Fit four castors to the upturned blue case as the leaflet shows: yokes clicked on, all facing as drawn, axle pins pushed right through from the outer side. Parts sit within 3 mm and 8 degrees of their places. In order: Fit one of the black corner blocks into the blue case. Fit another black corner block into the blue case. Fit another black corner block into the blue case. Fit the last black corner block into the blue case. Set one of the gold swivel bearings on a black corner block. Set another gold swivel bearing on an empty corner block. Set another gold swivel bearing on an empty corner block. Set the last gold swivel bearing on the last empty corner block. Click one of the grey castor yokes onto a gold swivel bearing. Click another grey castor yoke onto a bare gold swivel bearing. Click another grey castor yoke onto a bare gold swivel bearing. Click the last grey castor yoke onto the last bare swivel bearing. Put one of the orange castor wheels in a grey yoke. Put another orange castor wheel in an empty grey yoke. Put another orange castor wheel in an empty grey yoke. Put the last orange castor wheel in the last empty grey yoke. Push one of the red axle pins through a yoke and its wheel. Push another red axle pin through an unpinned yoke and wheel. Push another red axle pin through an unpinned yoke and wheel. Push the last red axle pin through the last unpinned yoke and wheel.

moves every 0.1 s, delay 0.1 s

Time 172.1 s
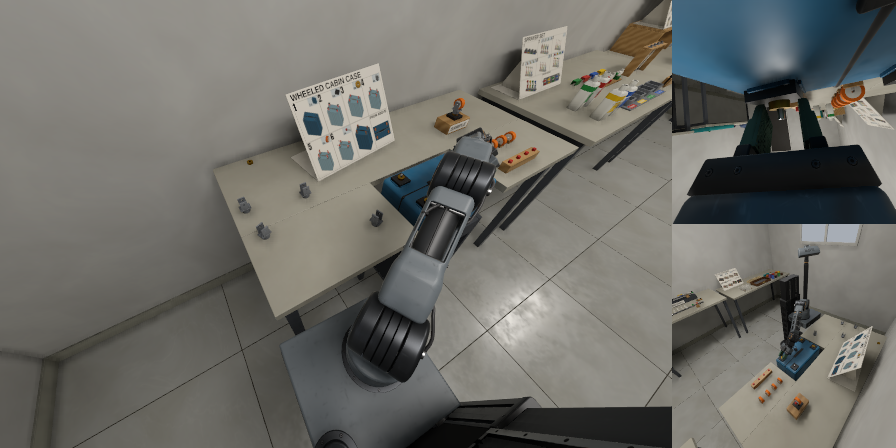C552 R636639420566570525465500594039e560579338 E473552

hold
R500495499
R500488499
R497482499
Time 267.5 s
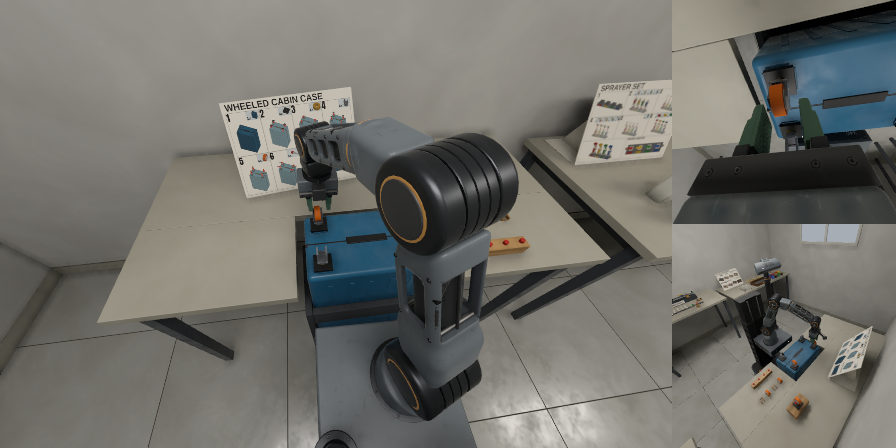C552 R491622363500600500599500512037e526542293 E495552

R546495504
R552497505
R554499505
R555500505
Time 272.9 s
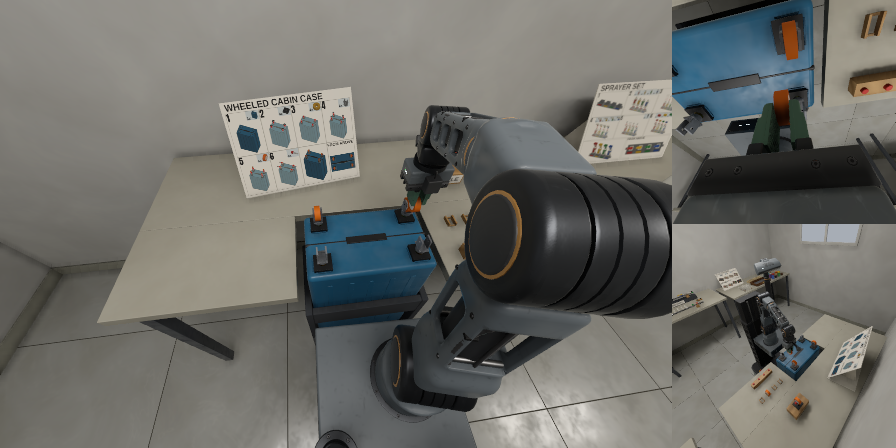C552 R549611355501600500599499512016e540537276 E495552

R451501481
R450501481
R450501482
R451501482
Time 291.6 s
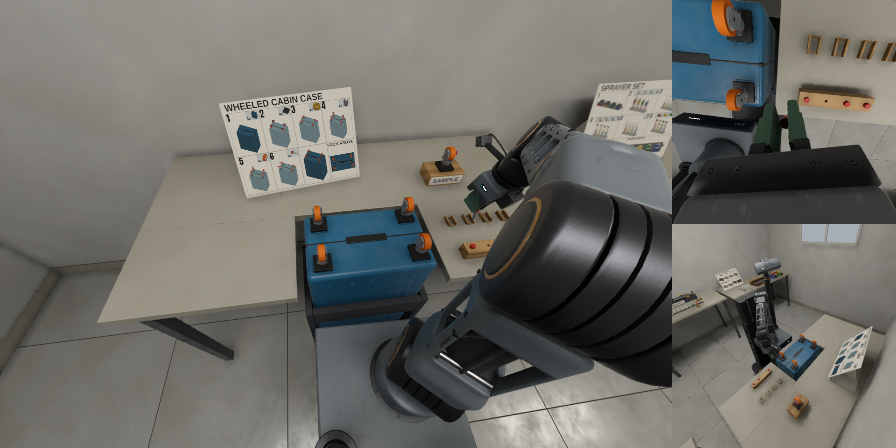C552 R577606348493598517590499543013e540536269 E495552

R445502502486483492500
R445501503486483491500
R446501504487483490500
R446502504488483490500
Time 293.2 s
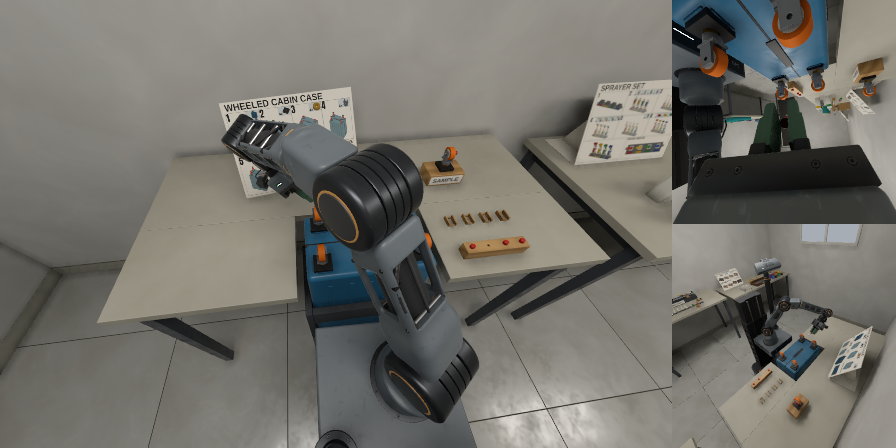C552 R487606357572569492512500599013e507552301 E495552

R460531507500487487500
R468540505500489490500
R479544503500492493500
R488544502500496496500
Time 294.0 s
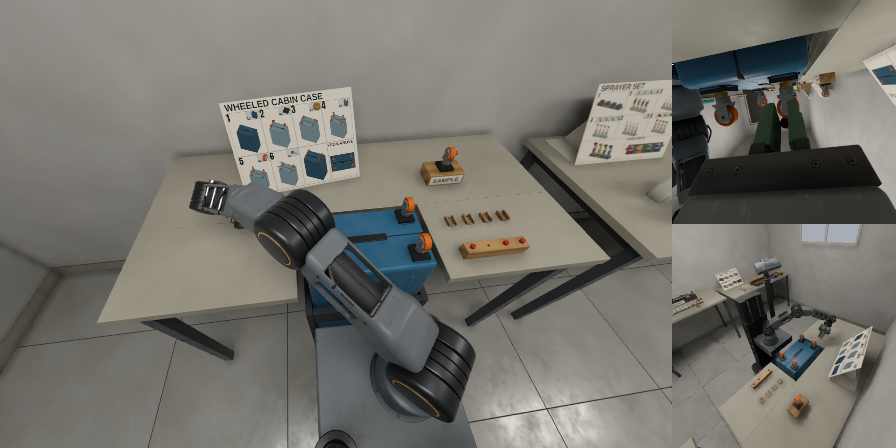C552 R465632360586550510488500599013e485576308 E495552

hold
R501500500
hold
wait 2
R503499500
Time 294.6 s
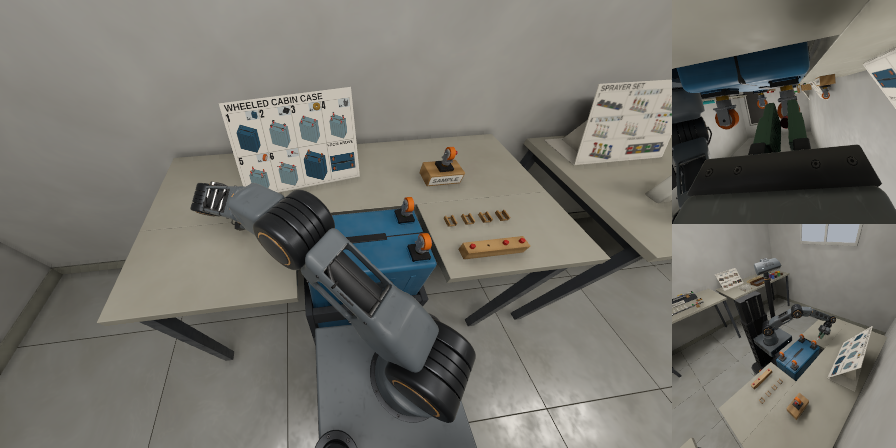C552 R466633360586550510488500599013e485576308 E495552

R507499501
R512499502
R514499502
R514499501
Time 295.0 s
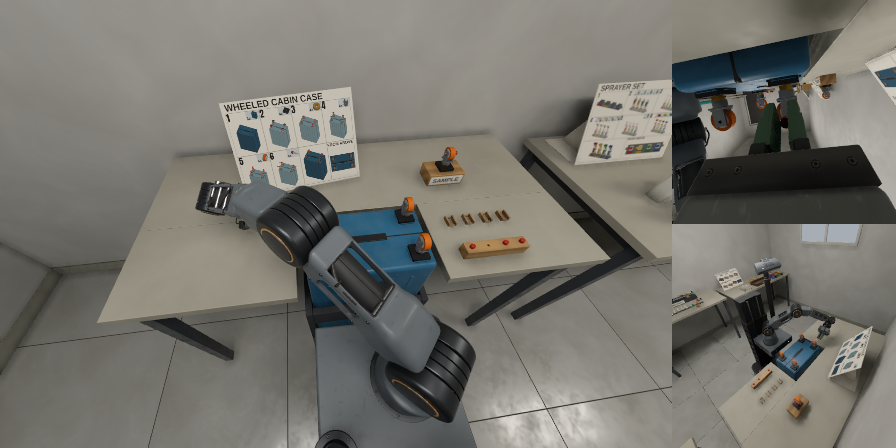C552 R469633361586550510488500599013e486574308 E495552

R512499501
R509500501500499499500
R506502501
R504502501500500500500
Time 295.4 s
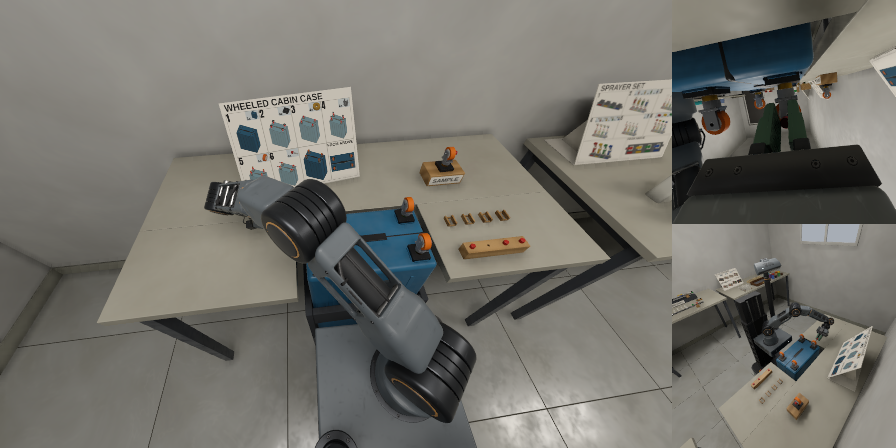C552 R474633361586549511487500599013e489571308 E495552

R505501501
R505500501
R504500501
R503500500
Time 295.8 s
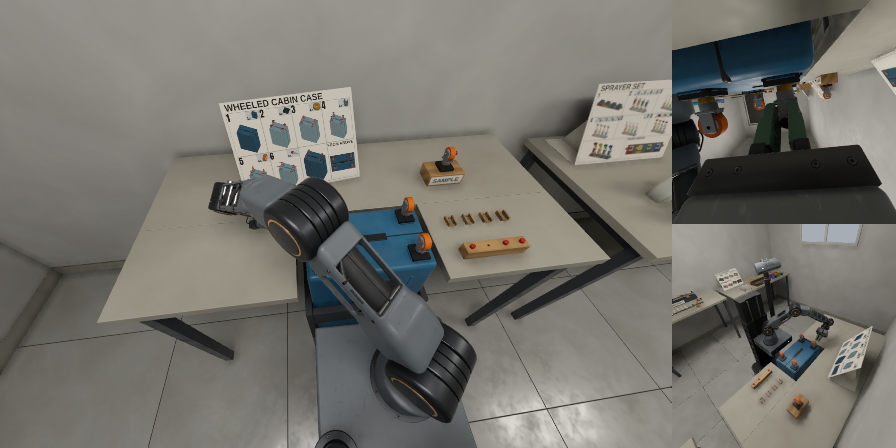C552 R476633362586550511488500599013e490570308 E495552

R503500500
hold
hold
hold
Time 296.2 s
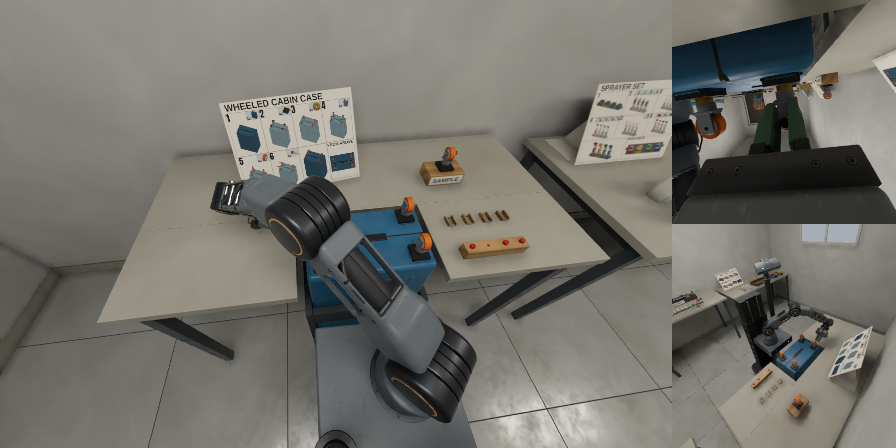C552 R477633362586549511488500599013e491569308 E495552

R502499500500500502500
R504498500499500504500
R508499501
R511500501500500501500
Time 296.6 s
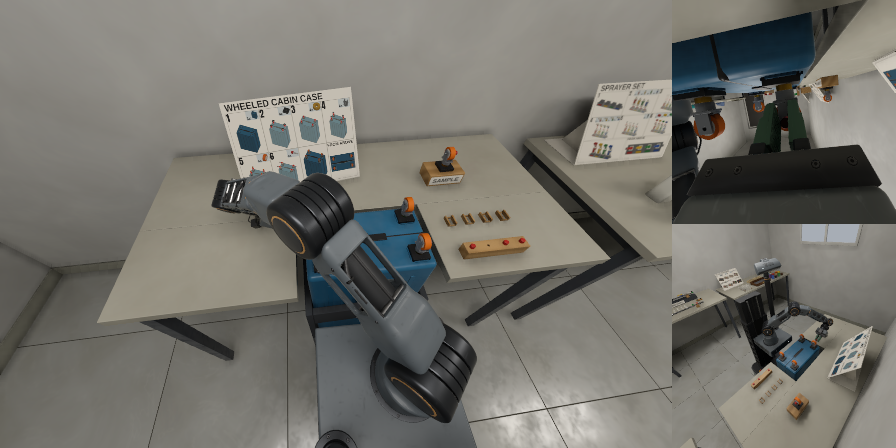C552 R478633362584553511487500599013e492568307 E495552

R512500501
R511499501
hold
R503500500
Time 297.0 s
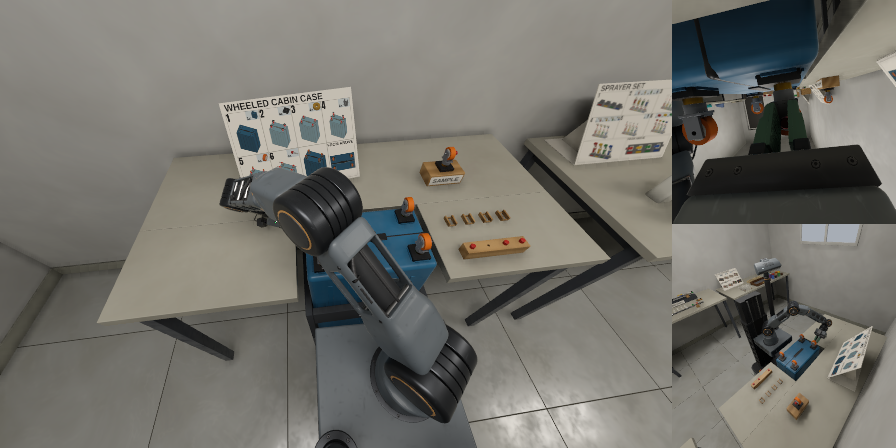C552 R482633362584553511487500599013e495565307 E495552

hold
hold
R501500500500501500518
R500500500
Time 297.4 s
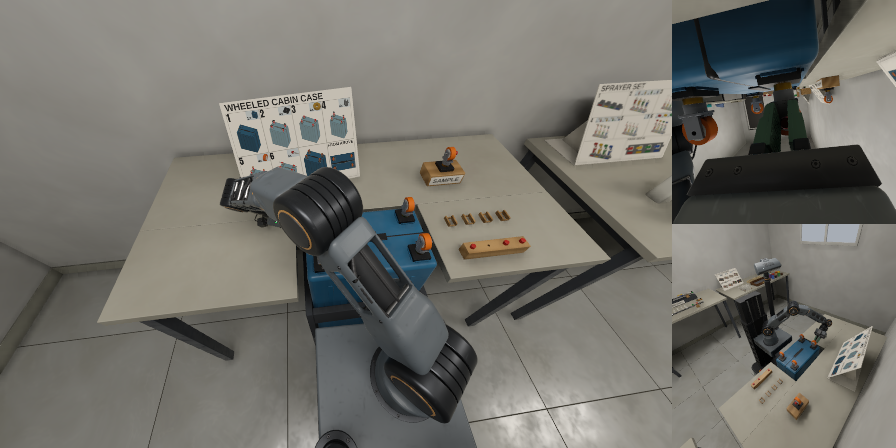C552 R482633362584553510488500599013e495565307 E495552

hold
hold
hold
hold
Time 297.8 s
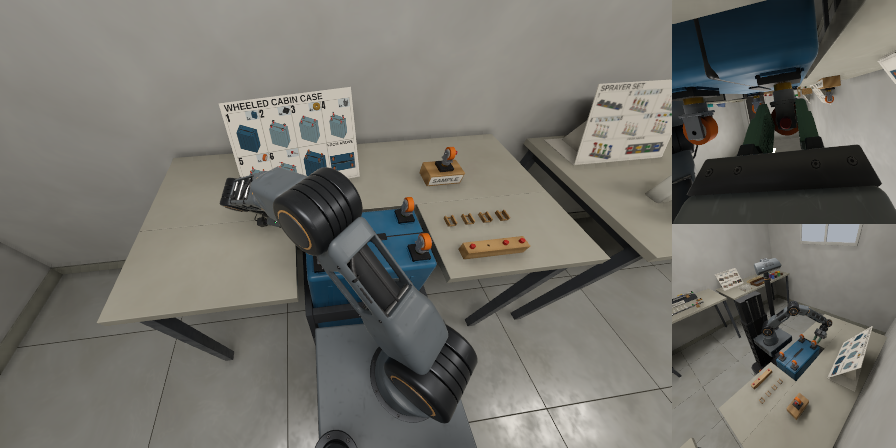C552 R482633362584553510488500599031e494565307 E495552

hold
hold
hold
hold
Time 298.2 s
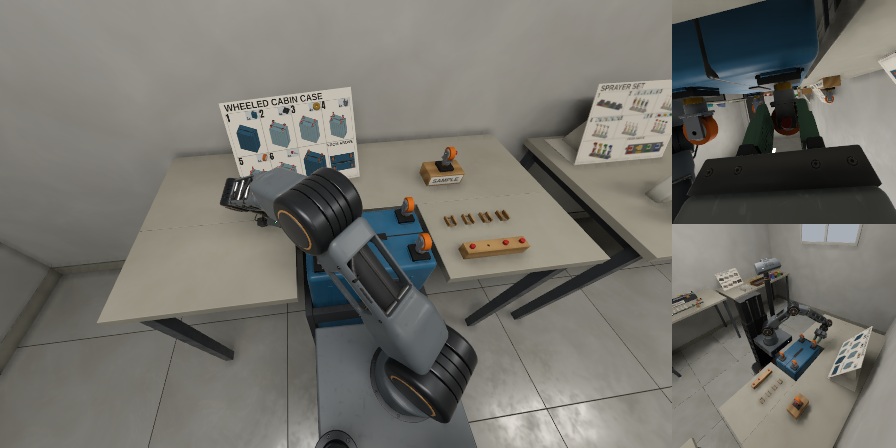C552 R482633362584553510488500599031e494565307 E495552

hold
hold
hold
R498494499
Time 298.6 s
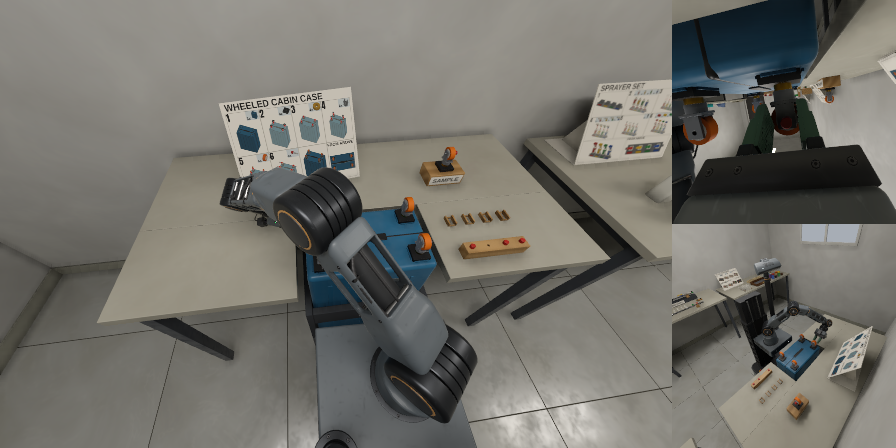C552 R482633362584553510488500599031e494565307 E495552

R496486499500500500503
R494475499
R495467498500500502500
R505466496499500506500
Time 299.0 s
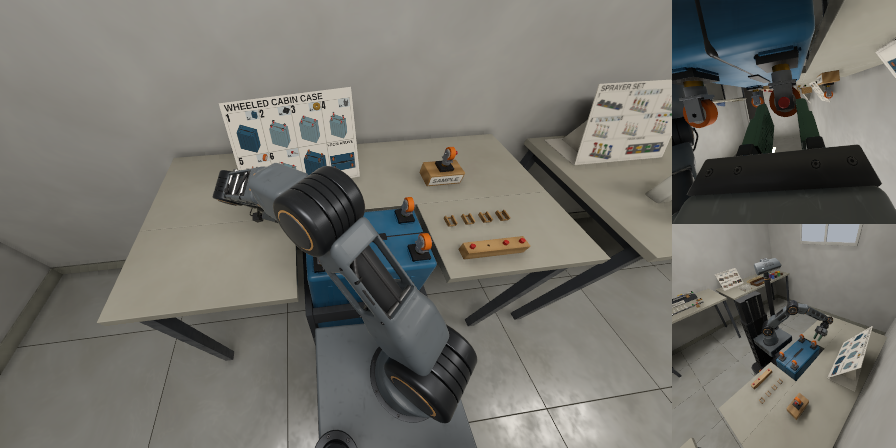C552 R480625362584554510488500599031e495563306 E495552

R519470494498500511500
R533481493498500515500
R543491492498500517500
R548498492498500517500
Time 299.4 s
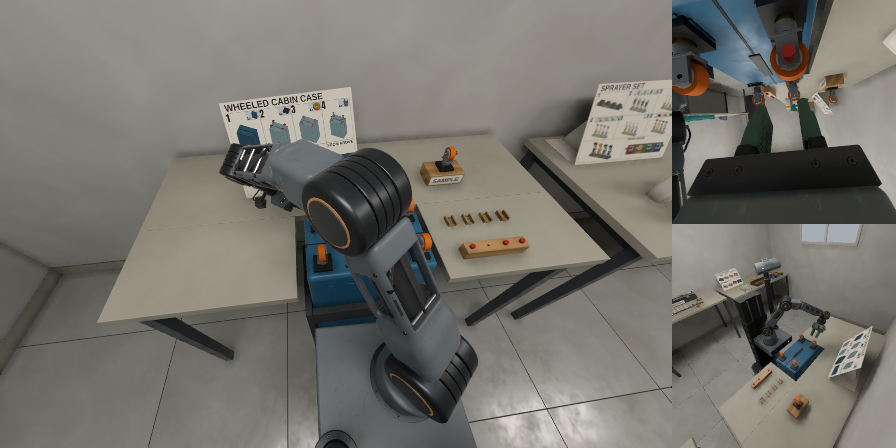C552 R491614359573568509487500599034e506551299 E495552

R549500492498500518500
R548501492497501518500
R548501492497501518500
R548501493498500518500
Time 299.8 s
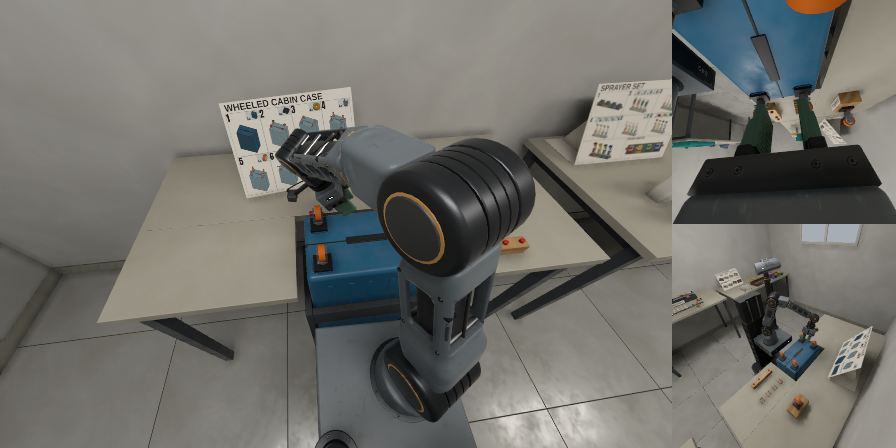C552 R513615355551586506488501599034e525540287 E495552

R548500492498500517500
R548500492498500517500
R548500493498500517500
R548499493498501517500
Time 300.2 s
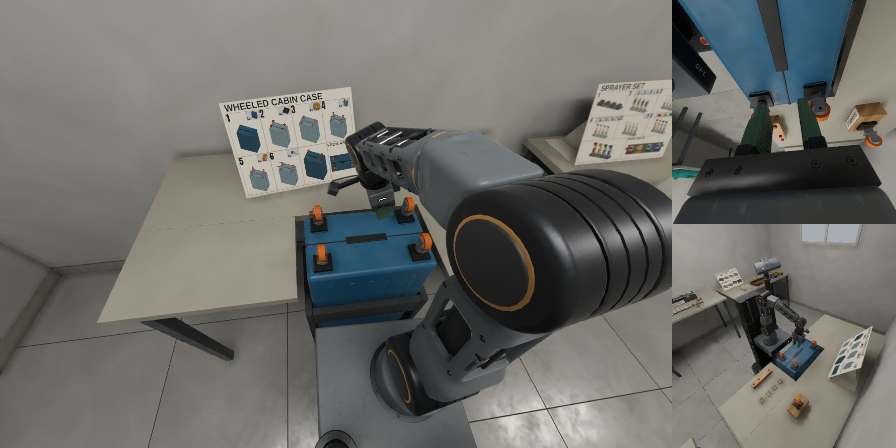C552 R534615352526597503488500599034e537537275 E495552

R548500492498500517500
R548500492498500517500
R549500492497500518500
R549500493497500518500
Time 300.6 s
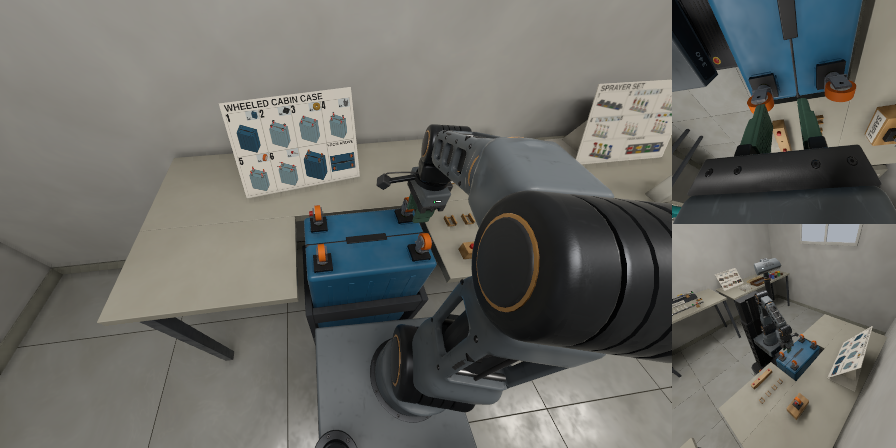C552 R555615348498600500488500599034e540536270 E495552

R549500493498500517500
R548503492498500517500
R547507492497500517500
R545515493497500516500
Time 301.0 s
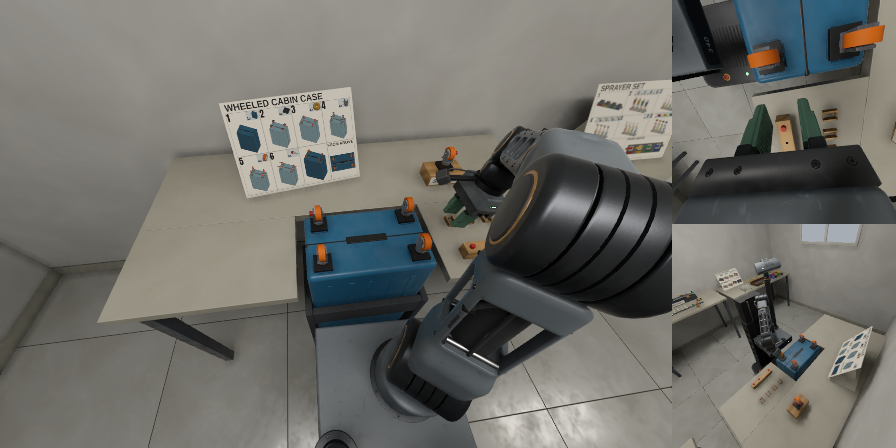C552 R576616344471596497489499599034e546538278 E495552

R542522493498499514500
R531529495498500511500
R519533497498500507500
R509527498499500503500
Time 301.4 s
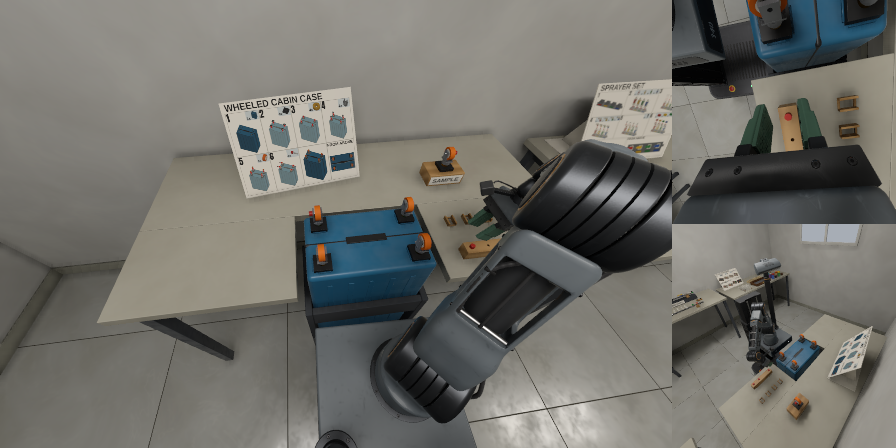C552 R593628341451587494488500599034e565545292 E495552

R504517499
R500508500
hold
hold
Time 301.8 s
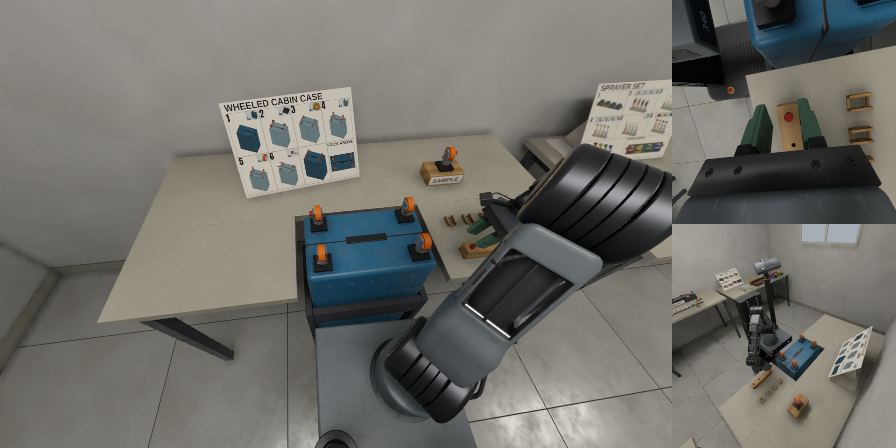C552 R594633341451587494489500599034e567547294 E495552

R500500500
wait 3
R501503500
R501508500
R501514501
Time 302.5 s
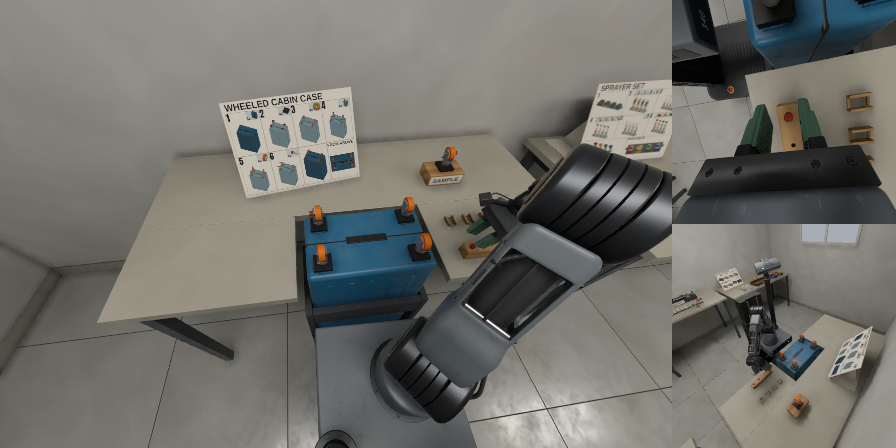C552 R594634341451587494489500599034e567547294 E495552

R501517501500500501466
R501515500
R500510499
hold
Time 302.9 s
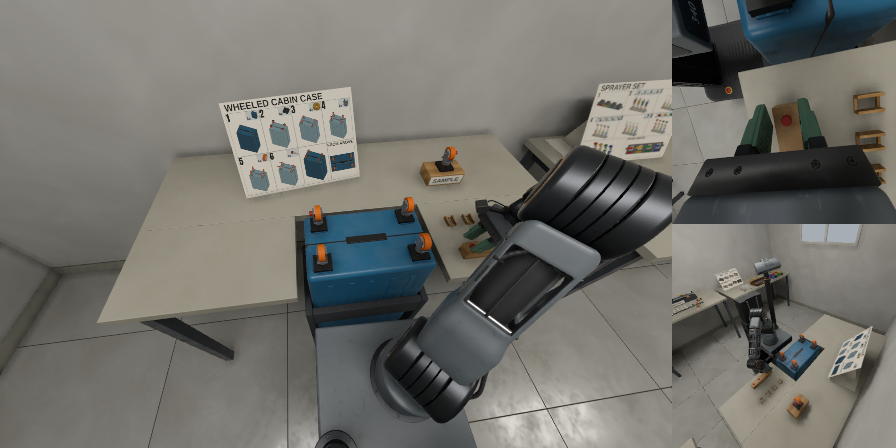C552 R594641341450586494489500599034e570549297 E495552

R500501500
hold
hold
hold
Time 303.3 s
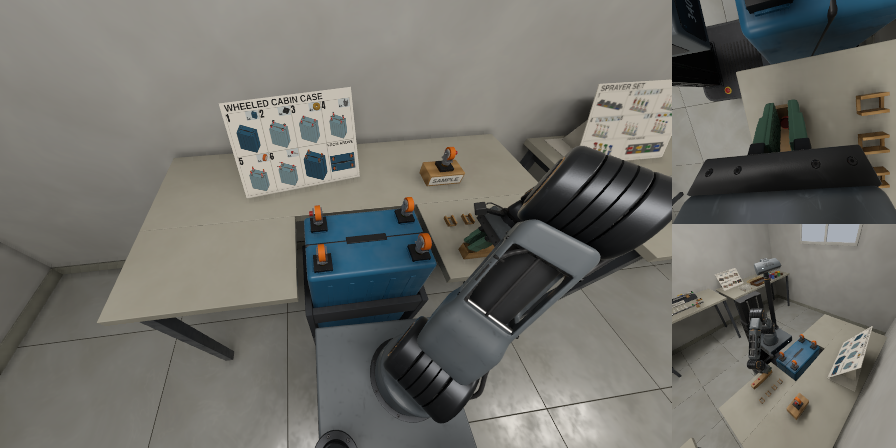C552 R594641341450586494489500599013e570549297 E495552

hold
hold
R500493500
R500485500
R500473500
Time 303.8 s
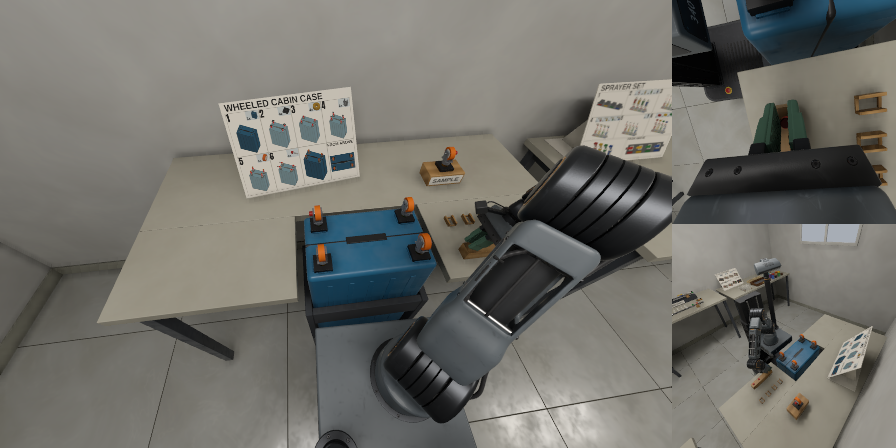C552 R594639341450586494489500599013e570549296 E495552

R500463500500499500500
R497457500500499499500
R493456500500500498500
R487457499501500496500
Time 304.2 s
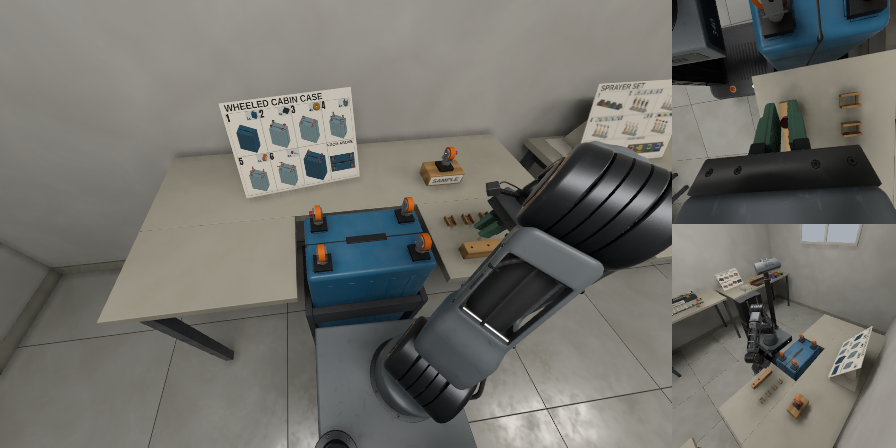C552 R594623341452587494488500599013e564545291 E495552

R480460498501500493500
R468470496501500489500
R458481495502500486500
R452491494502500484500
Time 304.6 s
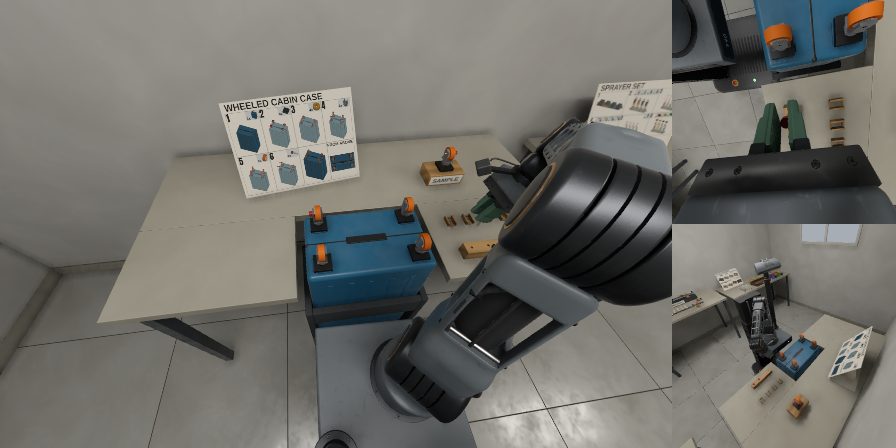C552 R580607340467594496488500599013e547537277 E495552

R451497494502500483500
R450500495502500482500
R449500494502500482500
R449500494503500483500
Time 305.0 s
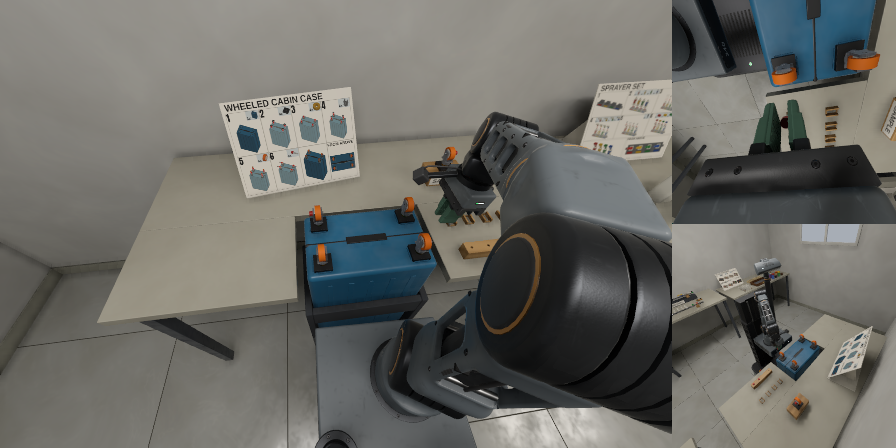C552 R560606338492600498488501599013e538536263 E495552

R450500494502500483500
R449499494502500483500
R448499494502500483500
R449500494501500482500
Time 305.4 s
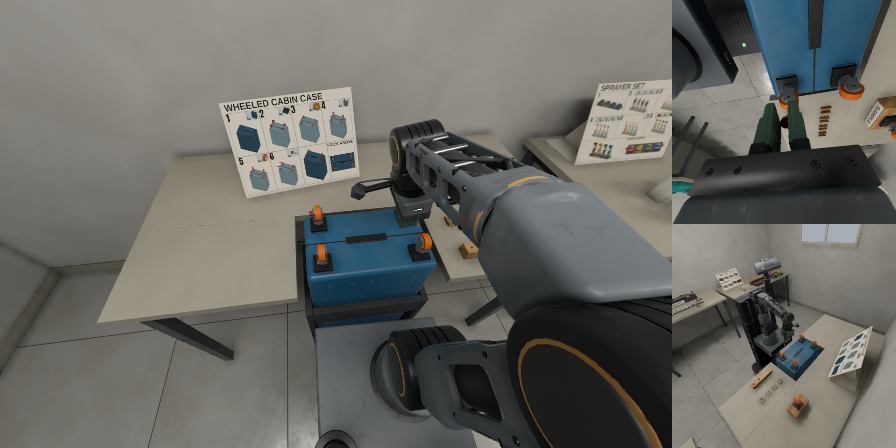C552 R538606335519598503488499599013e541538253 E495552

R449500494501500482500
R449500494502500483500
R449500494502500483500
R449499494501500482500
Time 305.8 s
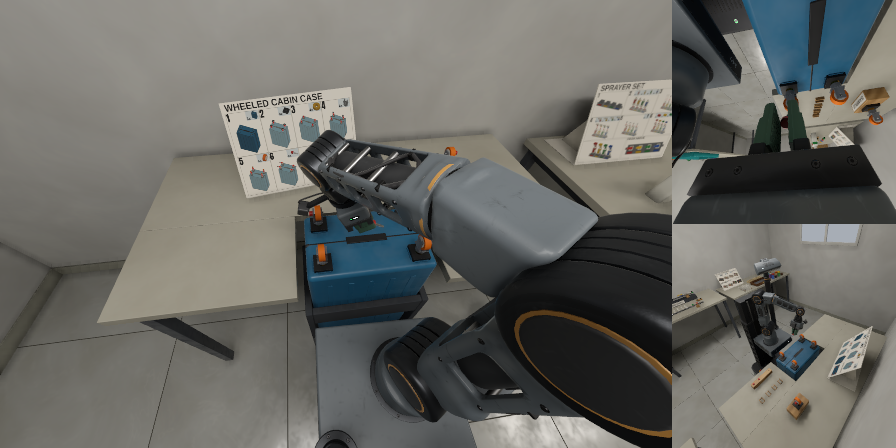C552 R516605333545589506488499599013e542537263 E495552

R448499494501500481500
R449501494501500481500
R449505495501501482500
R451512495502501483500
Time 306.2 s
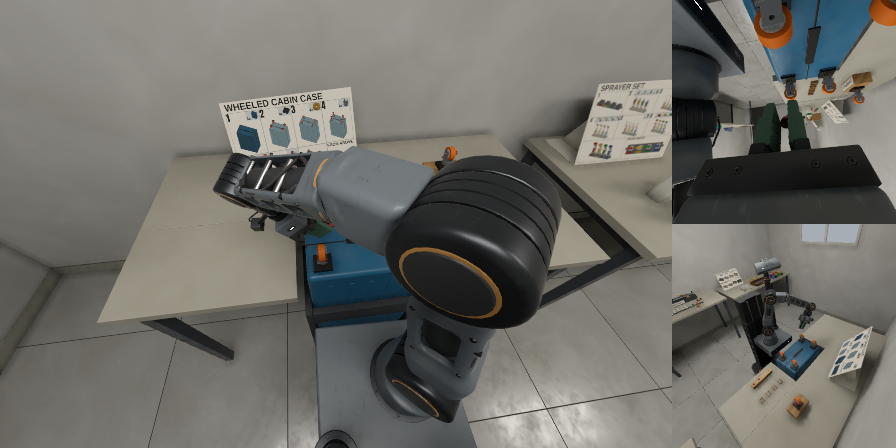C552 R493605330568573509488500599013e525538277 E495552

R454520495502500483500
R461531496501500486500
R469540497500500489500
R481545498500500492500
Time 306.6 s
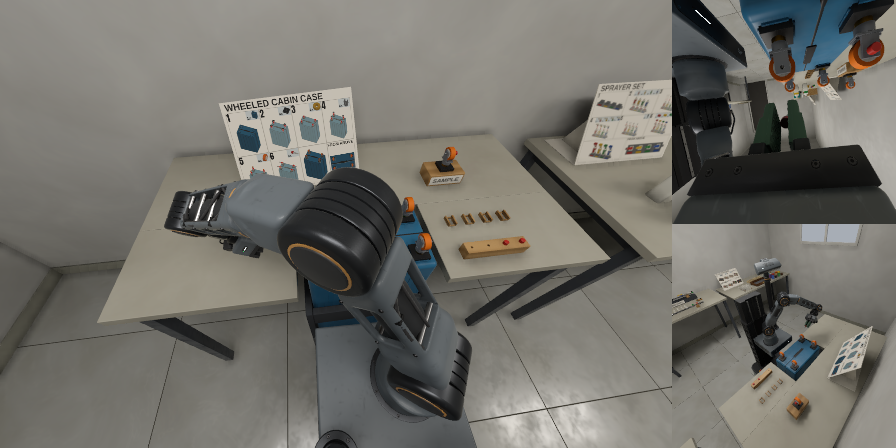C552 R474615328583555510488499599013e502549286 E495552

R489544499500501496500
R496533500500501498500
R499520500
R500509500
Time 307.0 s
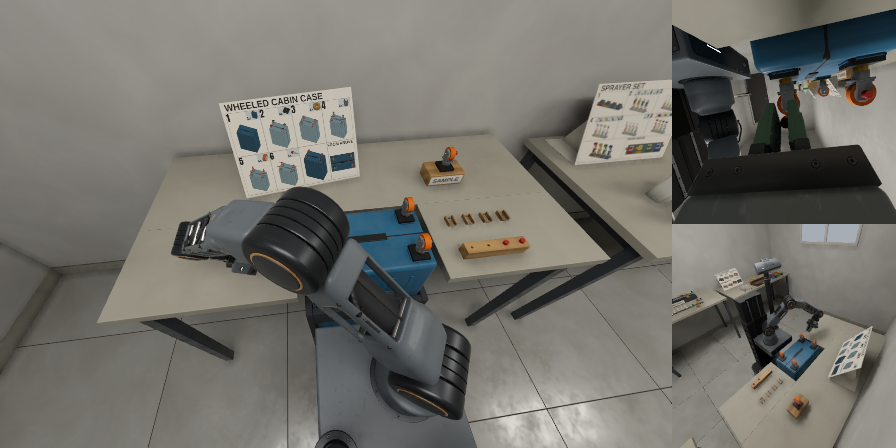C552 R470631327586550510488500599013e490559291 E495552

hold
R500501500
hold
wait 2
R506499501
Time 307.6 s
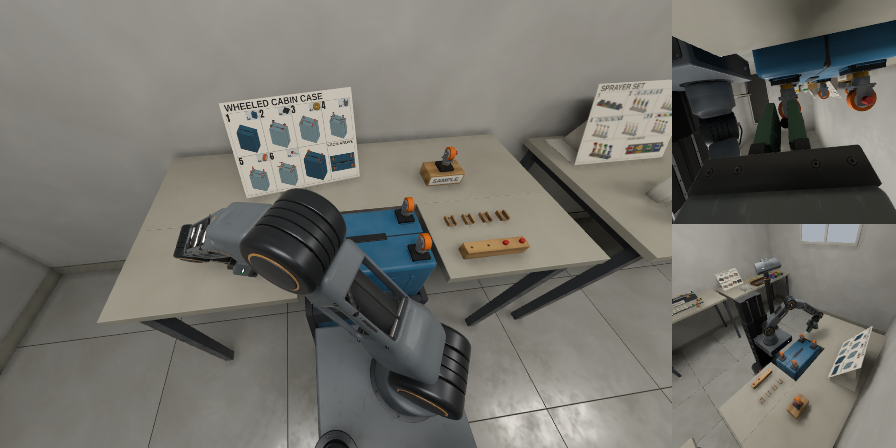C552 R469632327586550510488500599013e489560291 E495552

R513499502
R517499502
R517499503
R512500502
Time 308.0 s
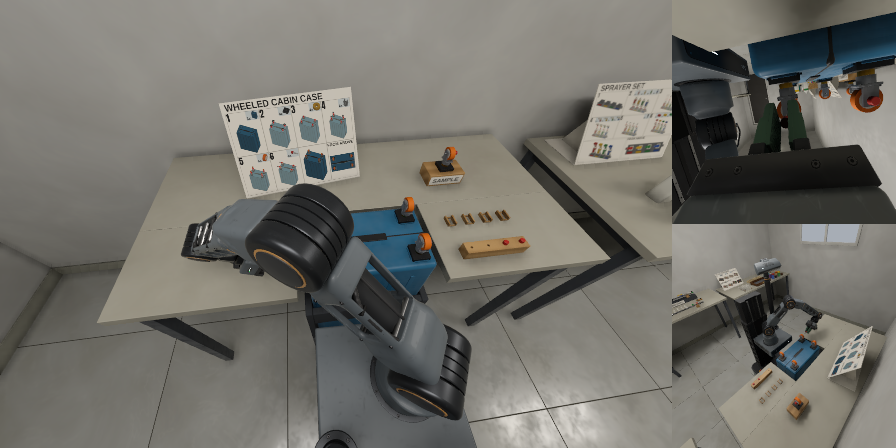C552 R474632328586550510488500599013e491558291 E495552

R507502501
R505502501
R505501501
R505501500
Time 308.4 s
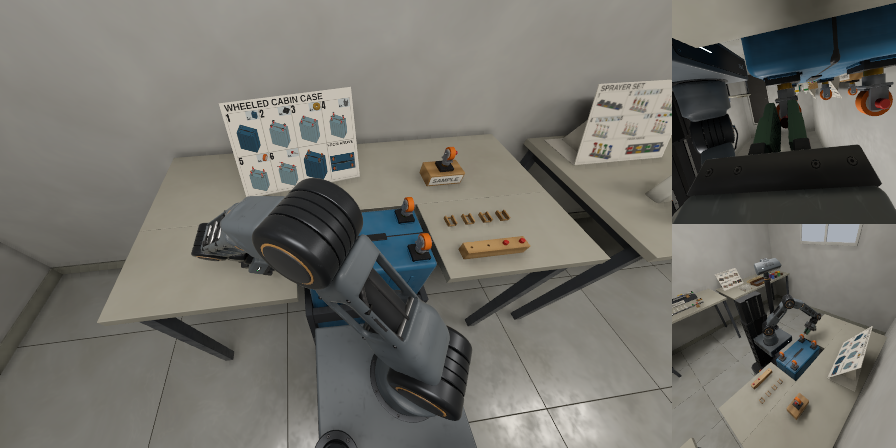C552 R478633329586550510488500599013e494556291 E495552

R504500500
R504500500
R504499500
hold
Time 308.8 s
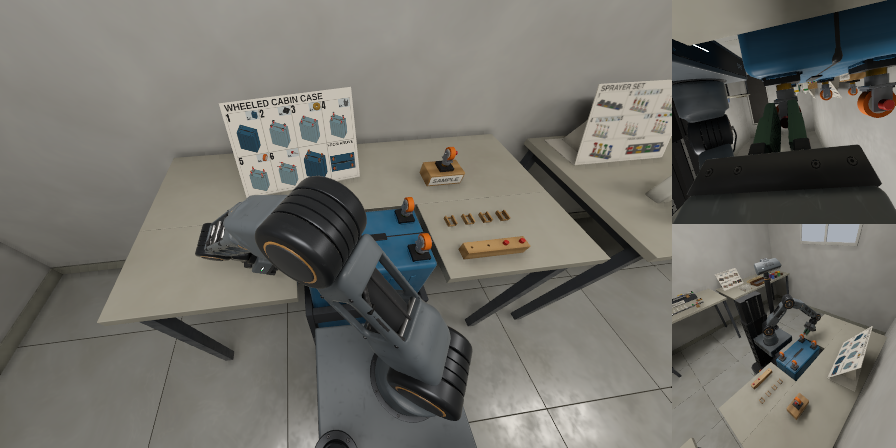C552 R480633329586550510488500599013e494555291 E495552

hold
hold
R504500500
R507500501
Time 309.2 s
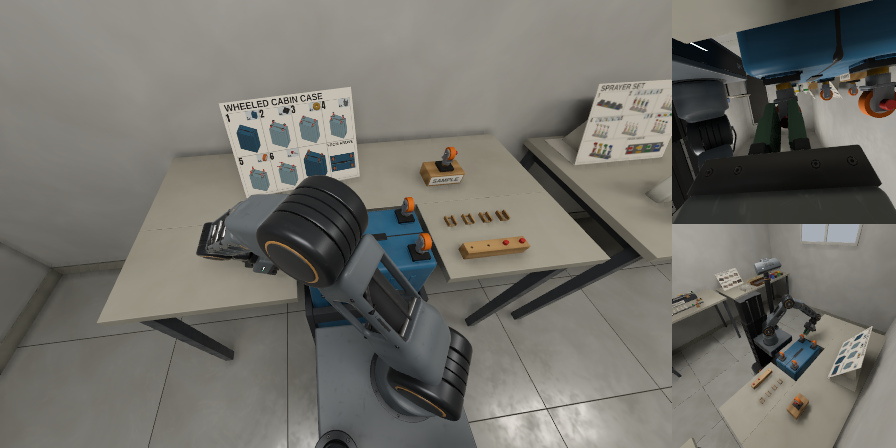C552 R480633329586550510488500599013e495555291 E495552

R510500501
R511500501
R510499501
R509499501
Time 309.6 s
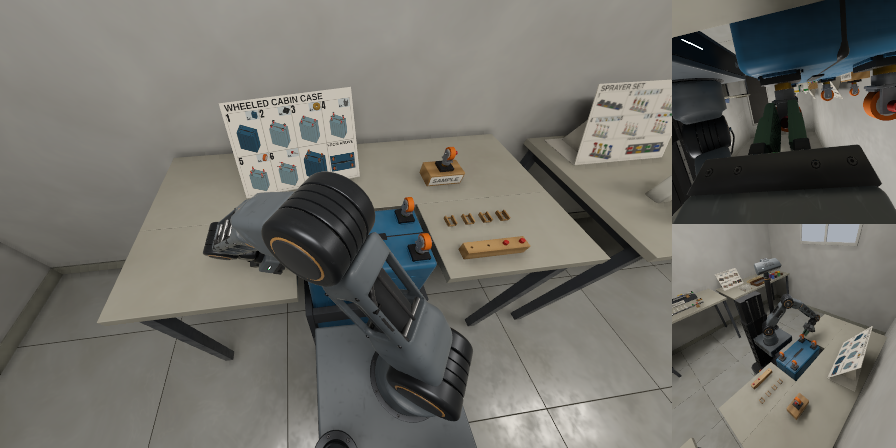C552 R484633329586550510488500599013e497554291 E495552

hold
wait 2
R501500500500500500518
hold
hold
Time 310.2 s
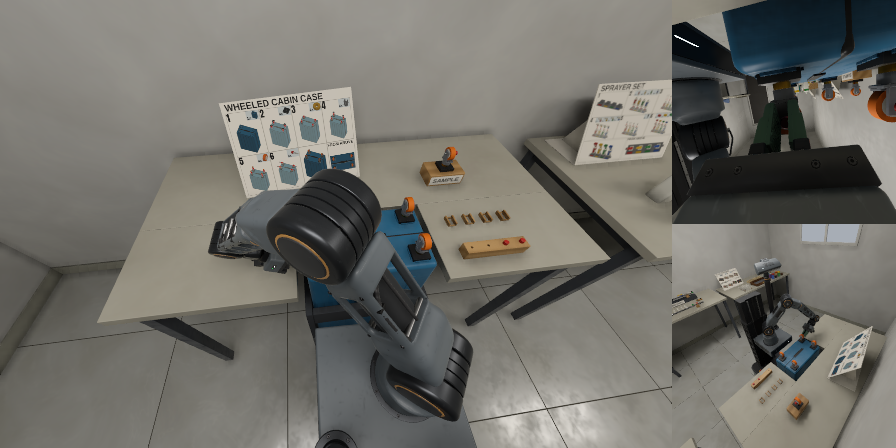C552 R486633330586550510488500599013e498553291 E495552

hold
R500500500
hold
hold
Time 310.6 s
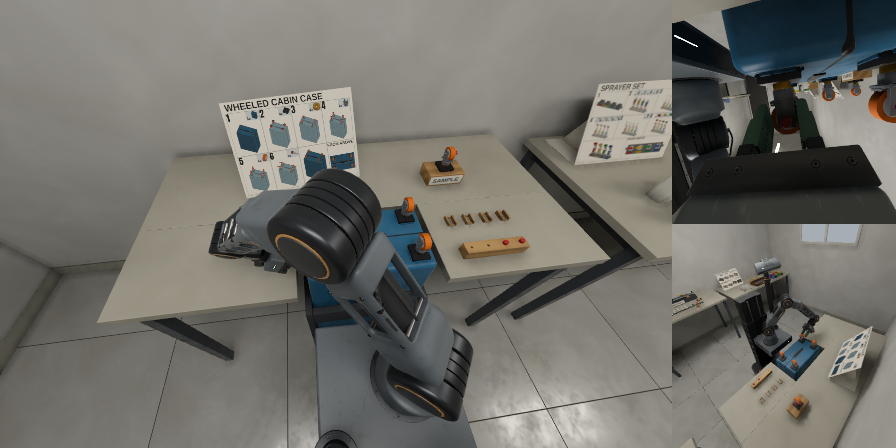C552 R486633330586550510488500599031e498553291 E495552

hold
hold
hold
hold
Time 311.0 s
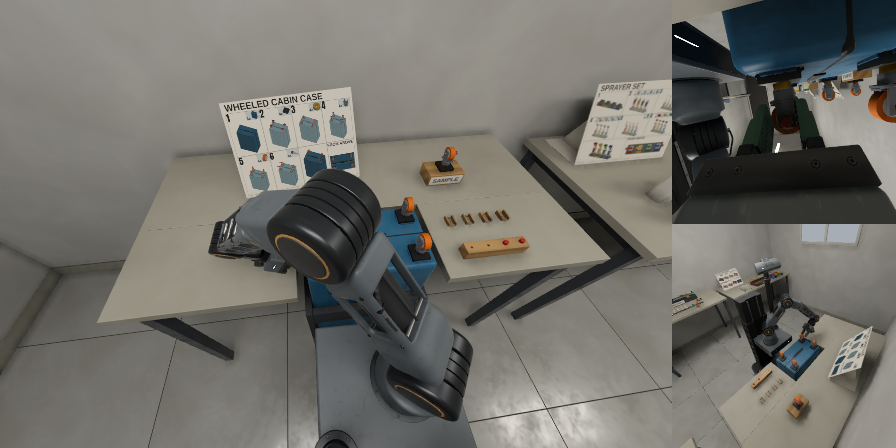C552 R486633330586550510488500599031e498553291 E495552

R498494500
R496485499500500500503
R494473499500501501500
R496464499500503503500
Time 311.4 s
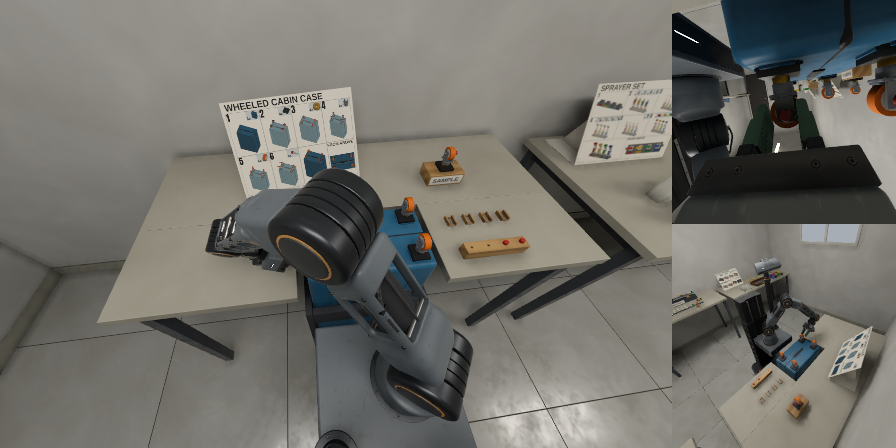C552 R485630329586550510488500599031e499552291 E495552

R509465500499506506500
R524472502499510510500
R538484503500514514500
R547494504501517516500
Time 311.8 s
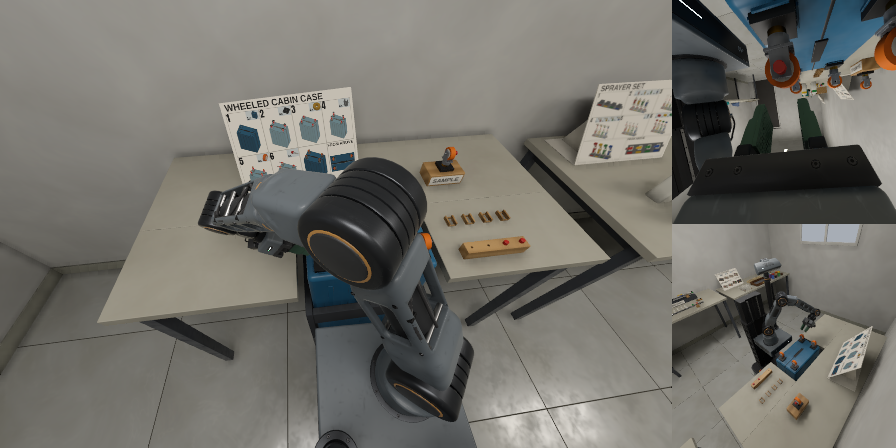C552 R489615330581558502497500600034e509545287 E495552

R551499504502517516500
R551501505503517516500
R551502505504517516500
R551502506505516516500
